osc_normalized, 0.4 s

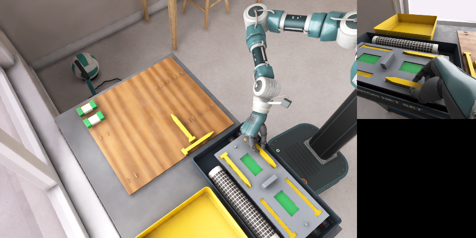R 487 -24 65, -6 60 -80, 99 11 1, 2, tips 16 36 124, 17 60 125, 7 45 62, -11 43 56, -22 41 51. Base. Camera 919 213 1005, -21 -45 -87, -88 46 -3

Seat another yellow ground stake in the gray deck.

[0.004, -0.002, 0.037, 0.001, 0.028, 0.000, 0.99, 0.000, 0.000, 0.000, 0.000, 0.000, 0.000, 0.000, 0.000, 0.000, 0.000, 0.000, 0.000, 0.000, 0.000, 0.000, 0.000, 0.000, 0.000]
